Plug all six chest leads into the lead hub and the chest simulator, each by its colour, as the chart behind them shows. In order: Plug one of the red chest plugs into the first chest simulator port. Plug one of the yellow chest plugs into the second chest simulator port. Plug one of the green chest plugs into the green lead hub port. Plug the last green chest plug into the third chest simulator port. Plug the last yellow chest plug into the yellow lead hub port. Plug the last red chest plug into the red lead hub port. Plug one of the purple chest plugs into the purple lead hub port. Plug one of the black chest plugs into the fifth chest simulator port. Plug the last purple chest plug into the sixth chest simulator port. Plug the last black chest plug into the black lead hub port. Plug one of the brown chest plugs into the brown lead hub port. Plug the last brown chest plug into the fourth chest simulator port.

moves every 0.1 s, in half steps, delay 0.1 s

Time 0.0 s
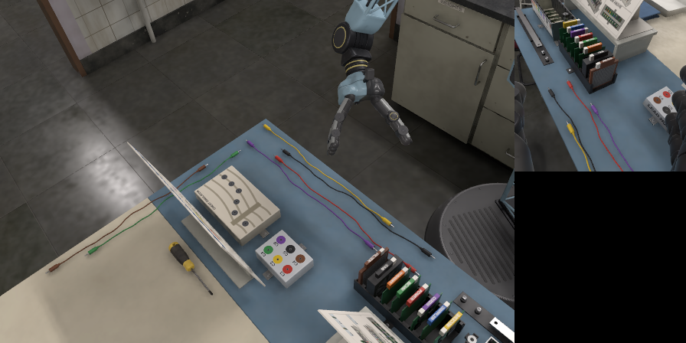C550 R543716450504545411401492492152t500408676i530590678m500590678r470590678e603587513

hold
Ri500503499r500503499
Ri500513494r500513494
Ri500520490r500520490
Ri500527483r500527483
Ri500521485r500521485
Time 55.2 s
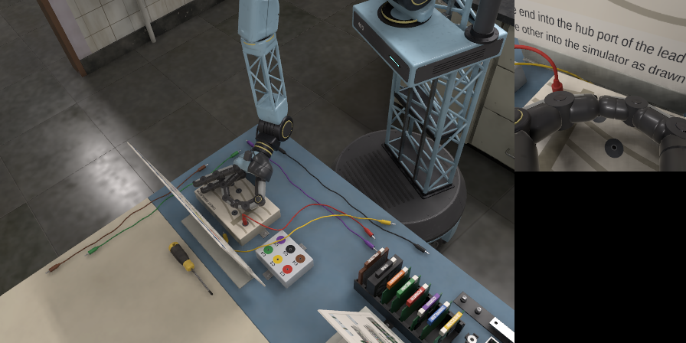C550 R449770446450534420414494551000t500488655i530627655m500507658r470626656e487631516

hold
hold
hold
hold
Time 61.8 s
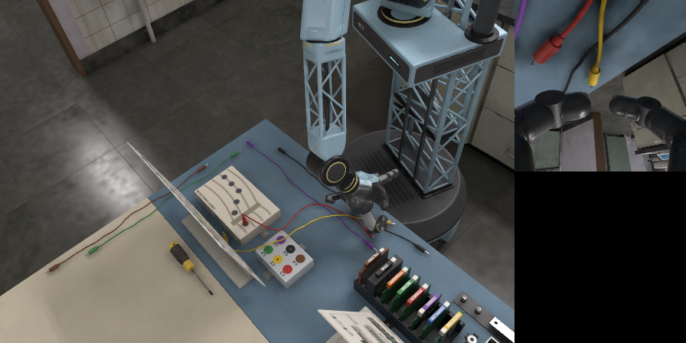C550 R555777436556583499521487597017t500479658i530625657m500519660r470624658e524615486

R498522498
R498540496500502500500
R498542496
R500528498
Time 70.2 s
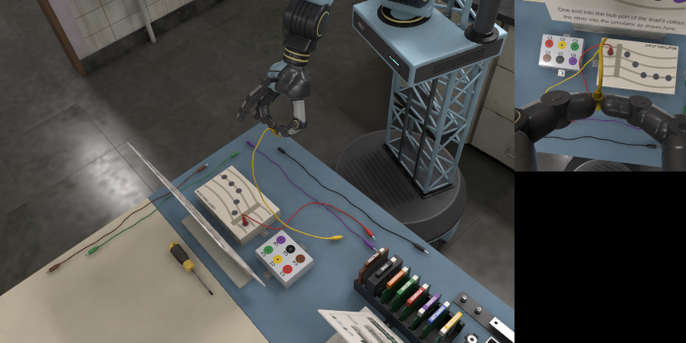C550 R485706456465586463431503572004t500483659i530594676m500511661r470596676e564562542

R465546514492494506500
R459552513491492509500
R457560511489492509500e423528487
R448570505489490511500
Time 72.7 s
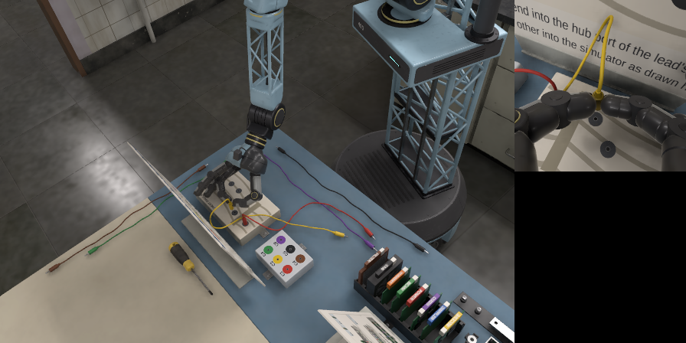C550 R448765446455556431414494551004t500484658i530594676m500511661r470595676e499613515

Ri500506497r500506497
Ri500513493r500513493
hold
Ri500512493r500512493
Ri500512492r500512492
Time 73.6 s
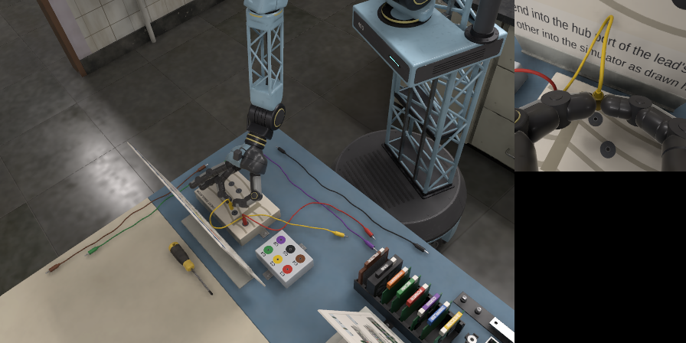C550 R448765446455556431414494551004t500484658i530620661m500511661r470620660e499613515

hold
R502506504496500498500
R504512506494500494500
R503512508494500494500
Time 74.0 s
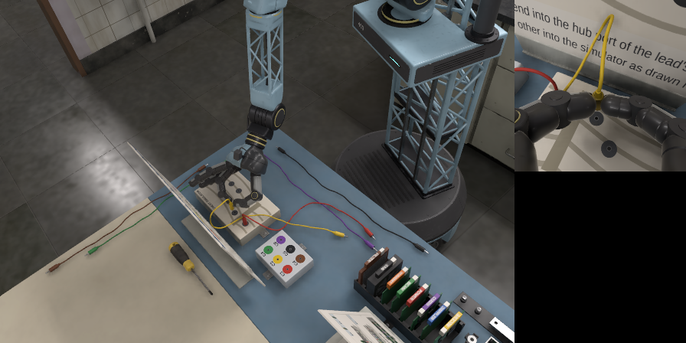C550 R448766446456555429414497551004t500484658i530623657m500511661r470626656e497615516

R501510508496500494500
R502508504
R500508502
R500508500498498500500
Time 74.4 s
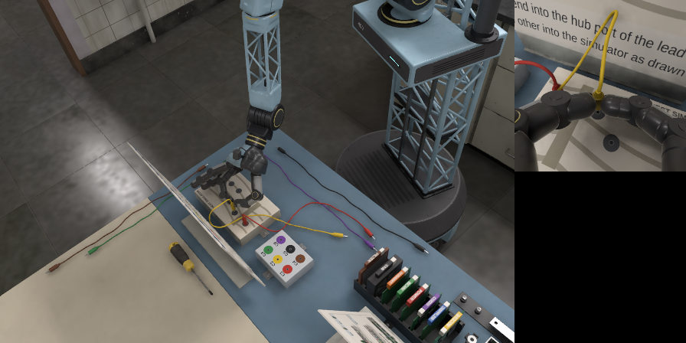C550 R449768447457555428414500552004t500484658i530623657m500511661r470626656e495617518

R500510500
R498510500
R500512500
R500512500
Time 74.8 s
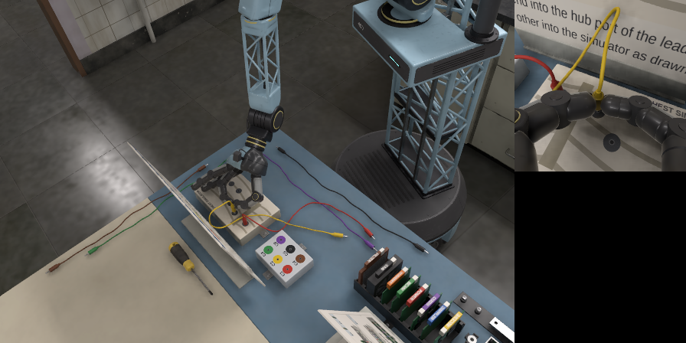C550 R448770447458554428414501551004t500484658i530623657m500511661r470626656e493619518

R502512500
R502510500i500500501r500504496
hold
R500506502i500501500r500504496
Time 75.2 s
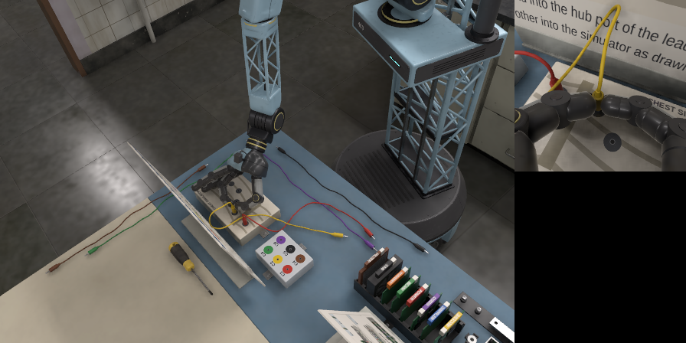C550 R449771447457554428414500551004t500484658i530624657m500511661r470627654e493620517

Ri500502498r500504496
hold
Ri500502498
hold
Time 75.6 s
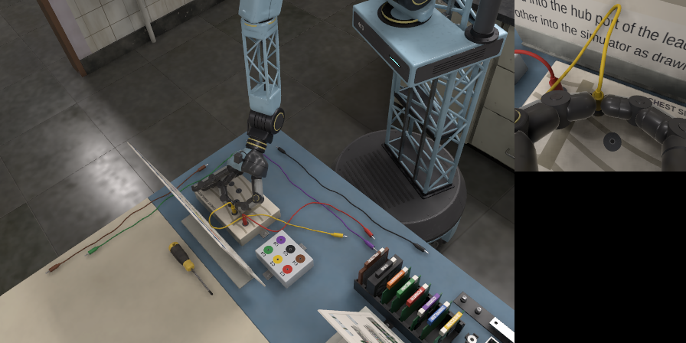C550 R449771447457554428414500551004t500484658i530624658m500511661r470631651e493620517

hold
hold
hold
hold
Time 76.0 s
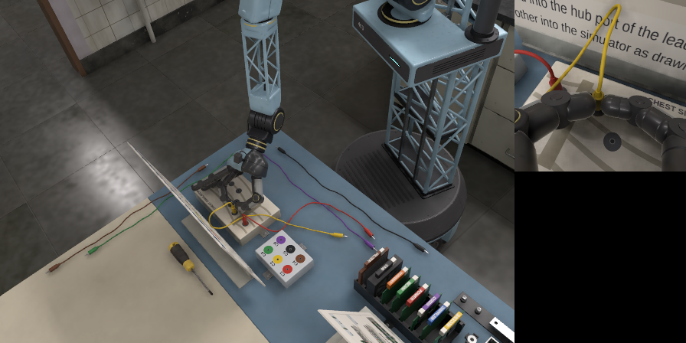C550 R449771447457554428414500551004t500484658i530626656m500511661r470631651e493620517

hold
Rt500513492i500502498m500482488r500498502
Rt500506497i500501499m500491496r500499501
Rt500499500i500500501m500499500r500500499
Rm500501500r500501499
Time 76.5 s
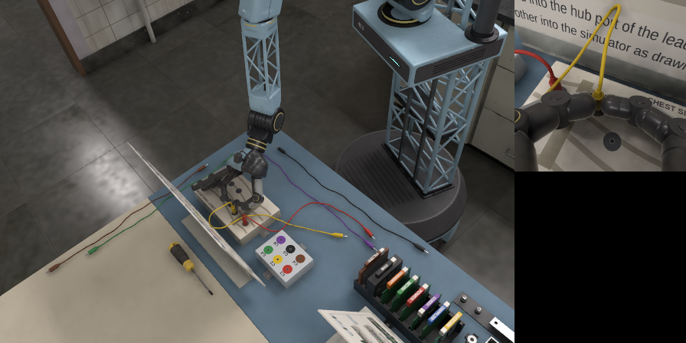C550 R448771447457554428414500551004t500483659i530626656m500511661r470630652e493620517

Rt500499500
Rt500498500m500502500
Rt500497500m500503500
Rt500494500m500507500r500499501
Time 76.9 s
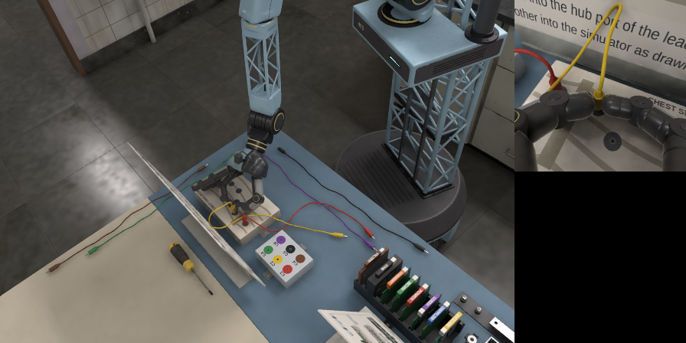C550 R449771447457555428414500551006t500482658i530625656m500512661r470631651e493620517

Rt500496500m500507500r500497503
Rt500498500r500495505
Ri500499500r500493507
Rm500501499r500492507
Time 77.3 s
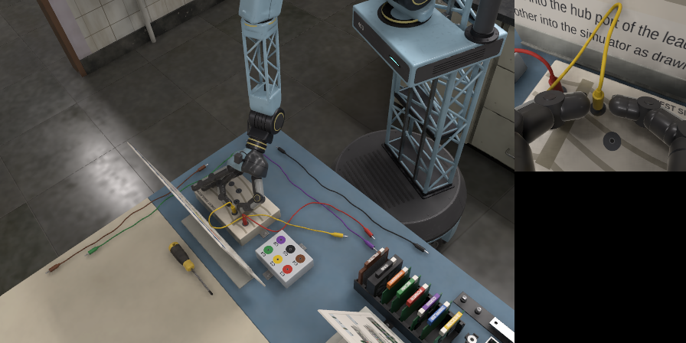C550 R448771447457555428414499551017t500478658i530625657m500519661r470630652e493620517

Rm500500499r500492507
R500502498504502496500t500501500r500492507
R502502494512500495500i500501500r500492507
R501502492518500493500i500500501
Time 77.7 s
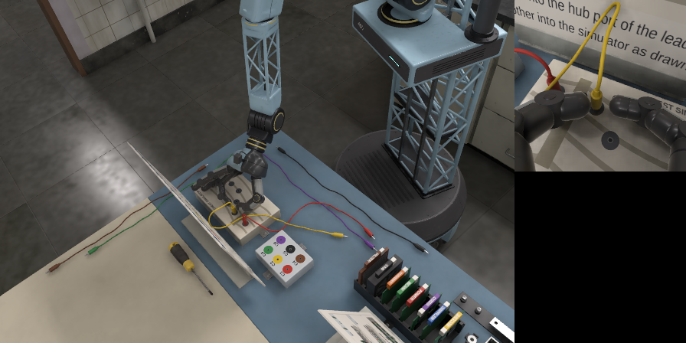C550 R448771447457557430414498551017t500478658i530624656m500519660r470626655e494619516

R499502492521502491500i500500501r500492507
R498498494524502492500r500493506e537470478
R498498494524502492500
R498498496520502495500r500502499
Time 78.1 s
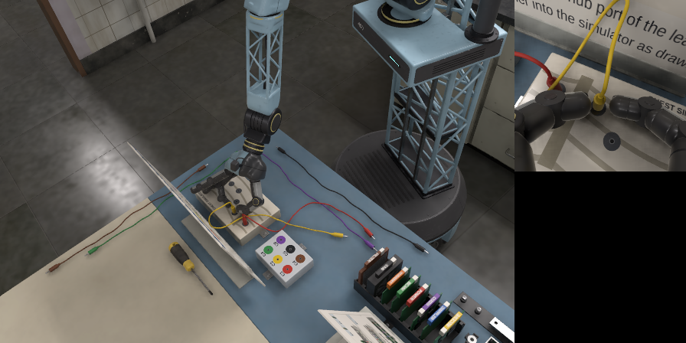C550 R448772446460569440414494551017t500479658i530624658m500519660r470618662e500614512

R498498498516502495500r500506495
R498498498512500497500i500502498r500506495
hold
R500500500r500504496
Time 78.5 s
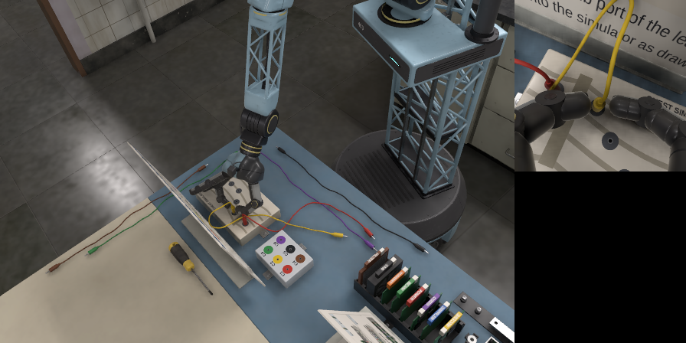C550 R448772446461576448414491551017t500479658i530623658m500519660r470622660e505611510

Rr500503497
Ri500502498r500502498
Rt500504499m500496500
Rt500505499m500495500
Rt500505500m500495500
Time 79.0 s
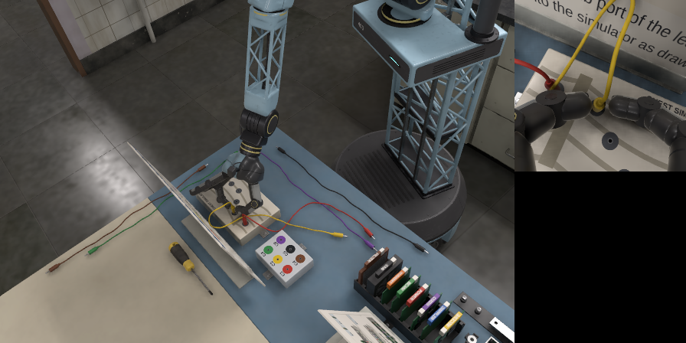C550 R448772446461576448414491551013t500480658i530622659m500517660r470622659e505611509

Rt500504500m500495500
Rt500499499m500498499
Rt500504497i500499500m500491495r500499500
Rt500508494i500496503m500484490r500496503
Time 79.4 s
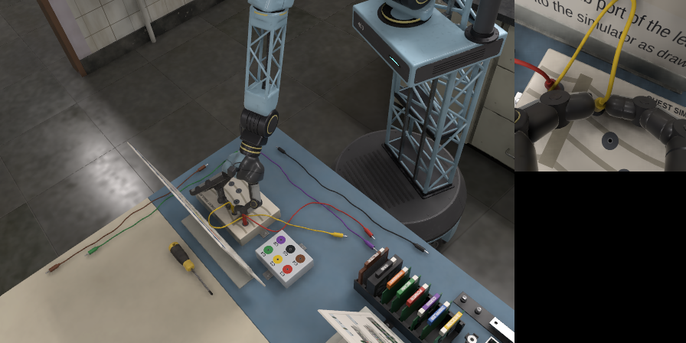C550 R448772446461576448414491551008t500482658i530622659m500514660r470622659e505611509

Rt500511493i500493505m500482489r500493505
Ri500494504r500494504
Rt500512494i500496503m500482490r500497502
Rr500499500
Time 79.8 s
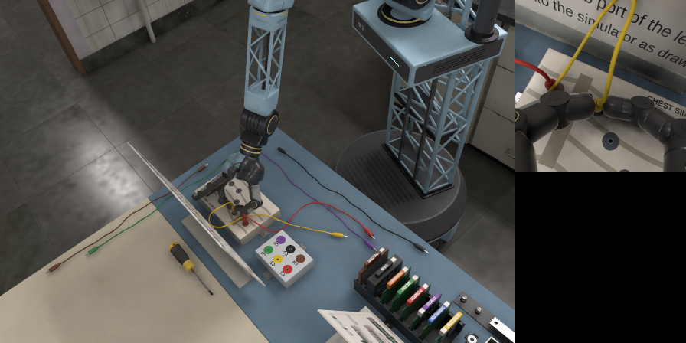C550 R448772445461576448414491551005t500483657i530608670m500512659r470608670e505611509

Ri500501499
Ri500505497
Rt500513493r500509494
Ri500505497r500509494
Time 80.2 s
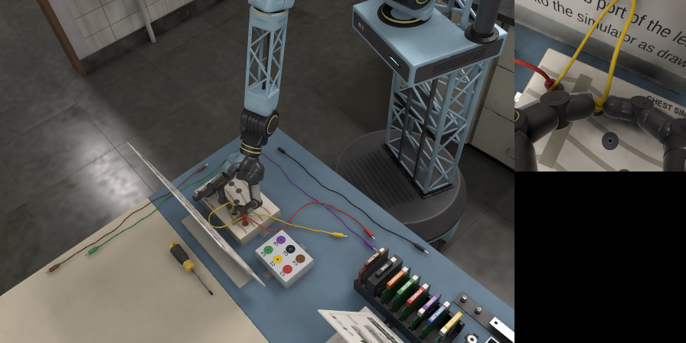C550 R448772446461576448414491551005t500483657i530608671m500512659r470606672e506611509

Ri500505497r500510493
Rt500512493i500505497r500511491
Ri500504497r500506495
Ri500504496
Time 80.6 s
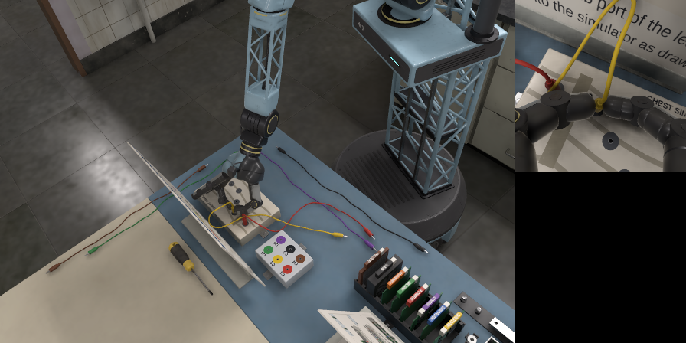C550 R448772445461576448414491551005t500484657i530614666m500512659r470617663e505611509

Ri500507495r500502498
hold
hold
R500506500
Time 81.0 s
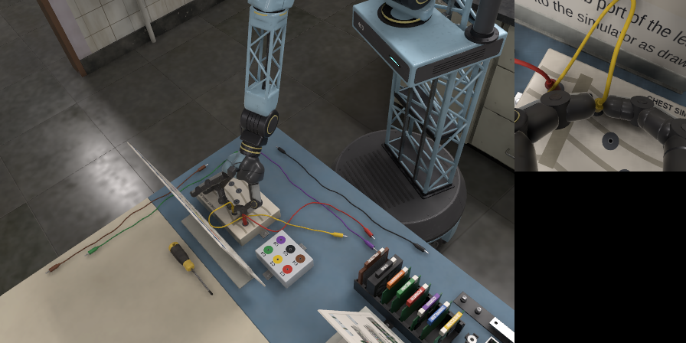C550 R448772445461576448414491551005t500484657i530619662m500512659r470615665e505611509

R500512500
R500516502
R500518502
R500522502
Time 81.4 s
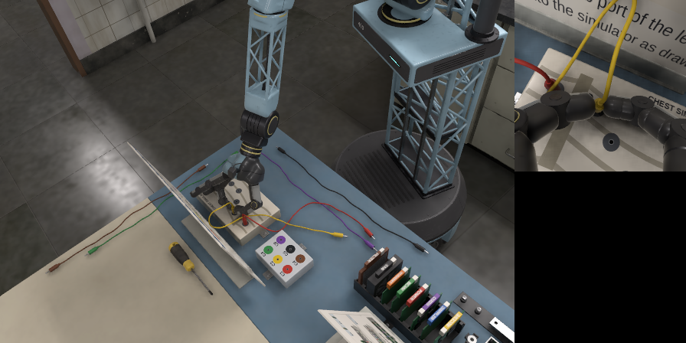C550 R448773445461576448414491551005t500484657i530620661m500512659r470615665e505611509

R500522502
R500520502
R500516502i500506494r500506495
Rr500508493
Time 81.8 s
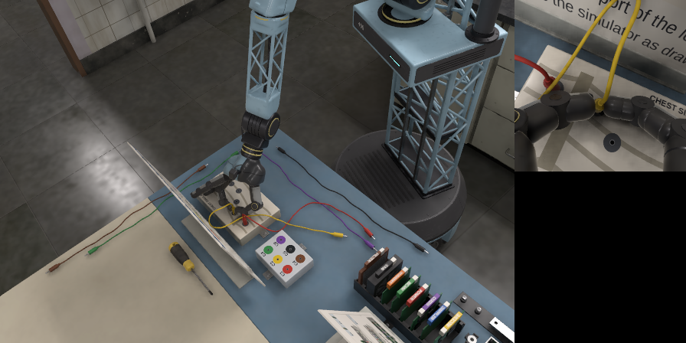C550 R448774445460576449414490551005t500484657i530620661m500512659r470616665e505612507

Rr500509492
Rr500508493
R500510502i500501500r500506495
R500504502r500501499
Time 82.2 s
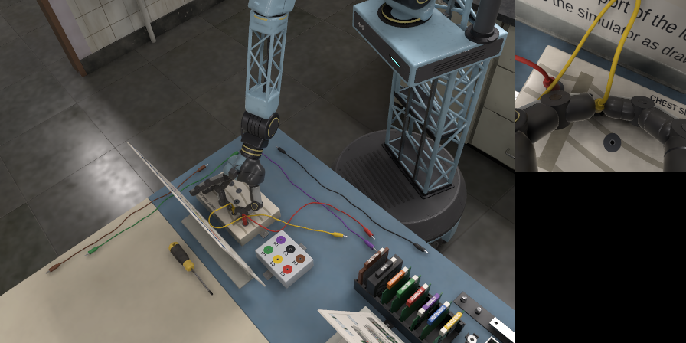C550 R448774445461576448414491551005t500484657i530626655m500512659r470622659e505613508

R500500502
R500496502
R500496500
hold
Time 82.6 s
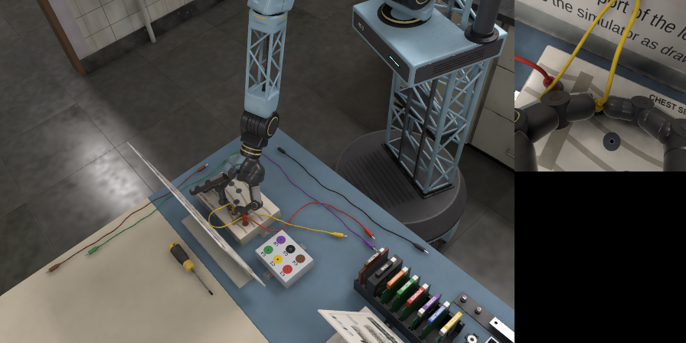C550 R448774446461576448414491551005t500484657i530626656m500512659r470622659e505612509

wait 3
R500496500
hold
hold
Rt500506497m500490495r500498502
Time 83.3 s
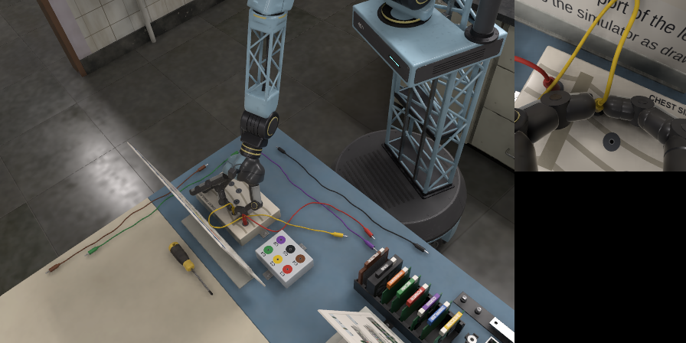C550 R448774446461576448414491551005t500484657i530626656m500512659r470622659e505612509

Rt500499500m500499500r500499500
Rm500501500r500500499
Rr500501499
Rt500500499m500500499r500505496
Rt500499499m500500499r500505496
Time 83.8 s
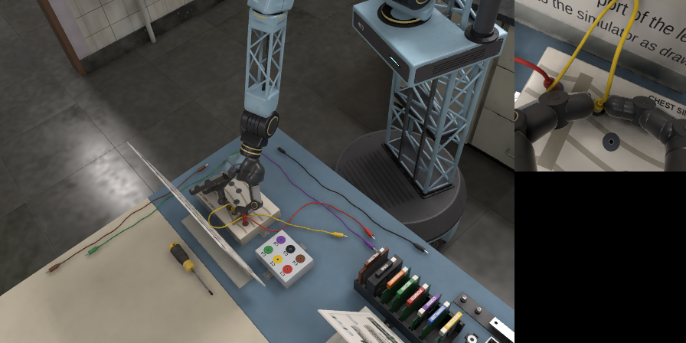C550 R448773445461576448414491551009t500482658i530626656m500514660r470618663e505612509

R500500502t500495499m500503499r500503497
Rm500504499r500501499
R500500502t500497500
Rt500500501r500502499
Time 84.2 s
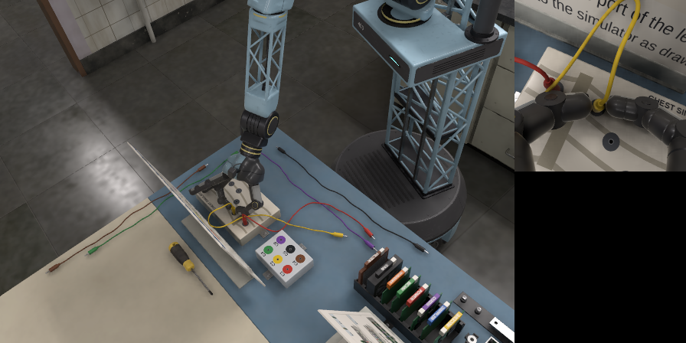C550 R448773446461576448414491551016t500478657i530626656m500517659r470622660e505612509

R504496508496500502500i500499501m500501501r500502498e502498500
R509488517490500505500e502492506
R514480525486498507500r500502498
R514478527487498509500r500504496
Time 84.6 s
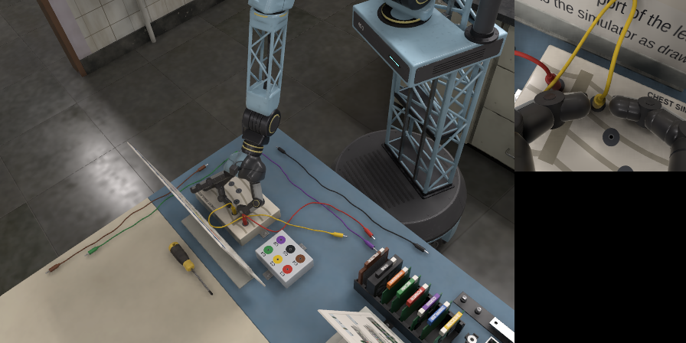C550 R449772447460574446415491551017t500478658i530626656m500519660r470621660e505611510

R511484521488500507500
R506492508
Rr500505496
R500500500
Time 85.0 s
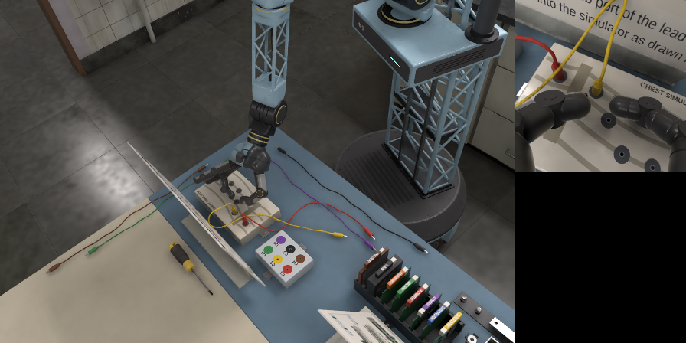C550 R451768451457568440415491551017t500479658i530625657m500519660r470621660e504609512

Rr500503497
hold
hold
R500502500
hold
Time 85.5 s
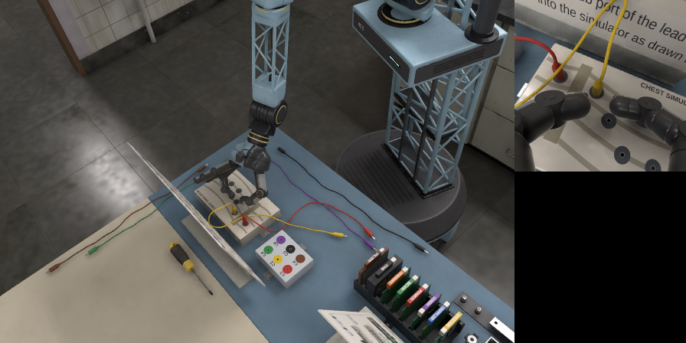C550 R451768451457568440415492551017t500479658i530625657m500519660r470625656e504610512

R500502500
hold
hold
R513480517506500498500
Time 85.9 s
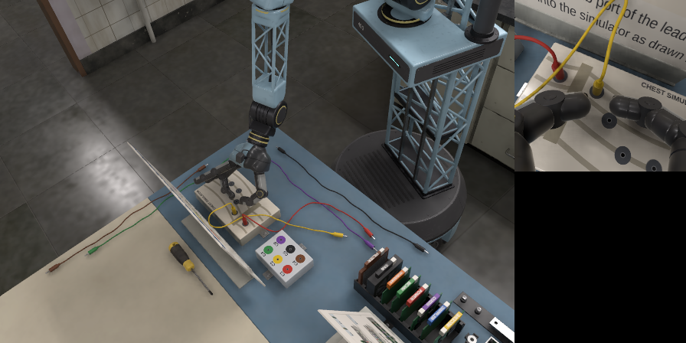C550 R451769451457568440415492551017t500479658i530625657m500519660r470625656e504610512

R526460536510502495500
R538444556515504491500
R536444564523506487500
R524454567527506482500
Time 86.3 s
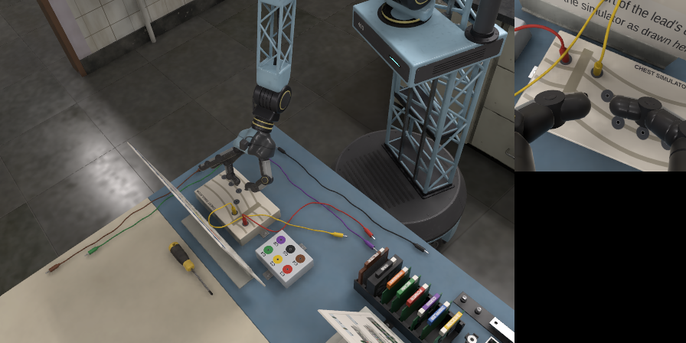C550 R458759462460576449416491553017t500479658i530625657m500519660r470625656e514595519

R514468567531506480500
R500484564533508480500
R491494555533508480500
R483504549533506480500
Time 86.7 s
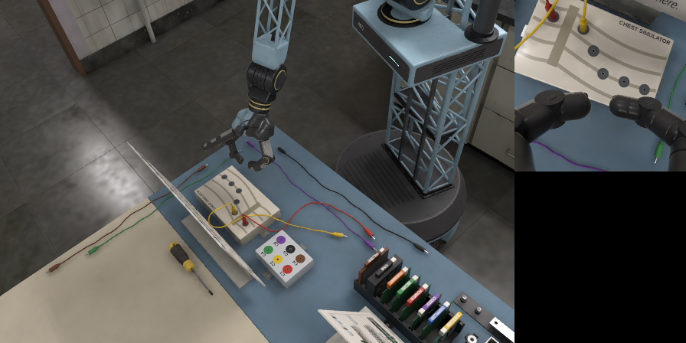C550 R459755475469590470417491556017t500479658i530625657m500519660r470625656e518587528

R479510547533506480500
R477512546533508480500
R479512543533508480500e468522502
R479512543533508478500
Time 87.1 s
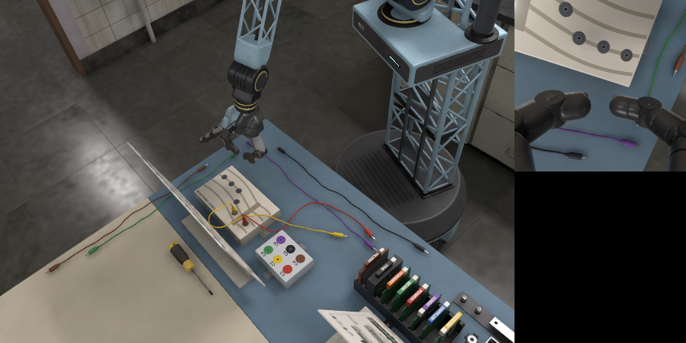C550 R455757485480597490419489557017t500479658i530625657m500519660r470625656e515589530

R477512544533508478500
R478514539531508480500
R478516537531506480500
R478518539531506478500
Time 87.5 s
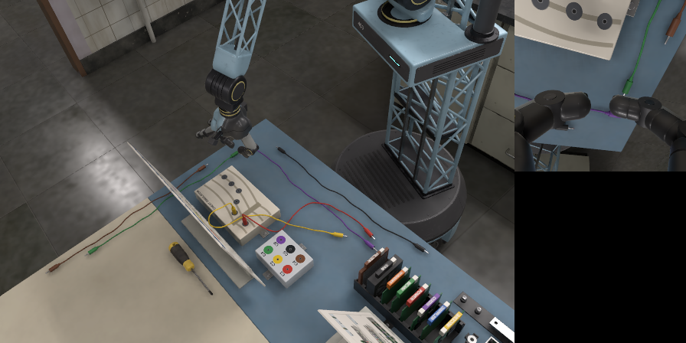C550 R451760494495599513420489560017t500479658i530625657m500519660r470625656e507595529

R479522541531506478500
R480528539533506478500
R480534537531506478500
R480544535529506480500
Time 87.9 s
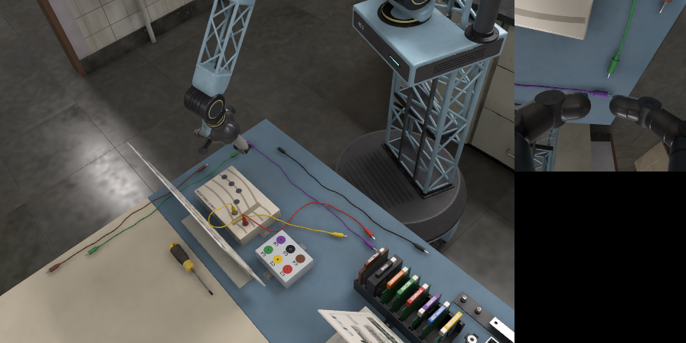C550 R447765504514592536421488561017t500479658i530625657m500519660r470625656e496611522

R482552535527506482500e452592475
R488556527521504485500e459586479
R491550519515502489500e471570482
R497530510e485540487
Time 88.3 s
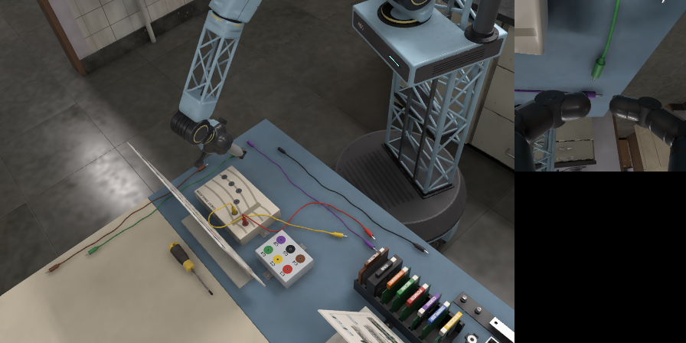C550 R444776510526583549422488562017t500479658i530625657m500519660r470625656e488629517

hold
R500498502500500500500
hold
hold
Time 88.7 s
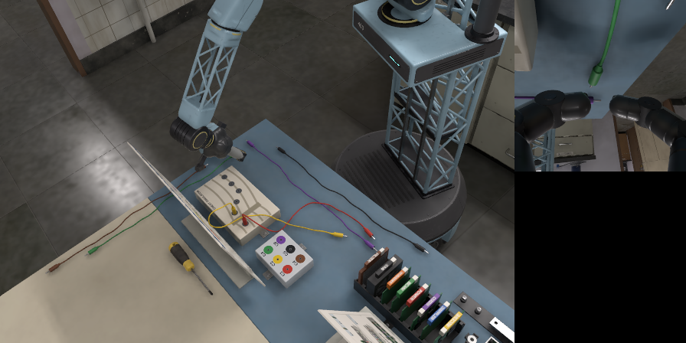C550 R444777511526582550422487561017t500479658i530625657m500519660r470625656e487631517

R500520498
R500540498
R498544498500502500500
R498530498
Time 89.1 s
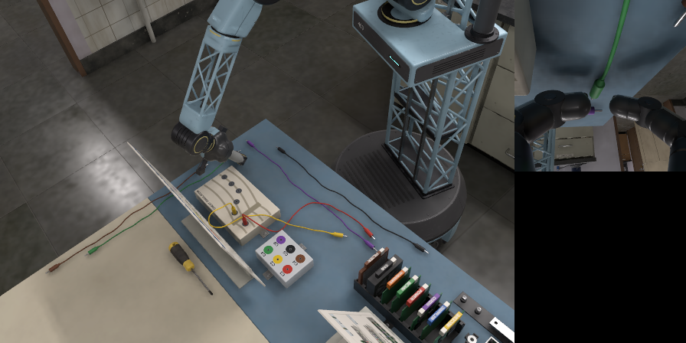C550 R444783511527582550422488562017t500479658i530625657m500519660r470625656e486634516

R500514500
hold
hold
Rt500503501m500497500
Rt500504501m500495500
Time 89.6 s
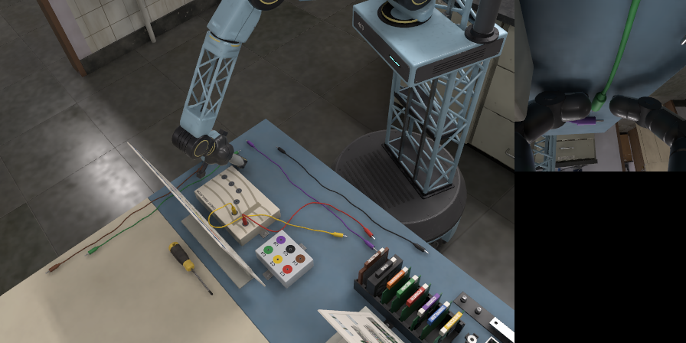C550 R444785511527582550423488562016t500479657i530625657m500519660r470625656e485637515

Rm500495500
Rt500504500m500495500
Rm500495500
Rt500503500m500495500
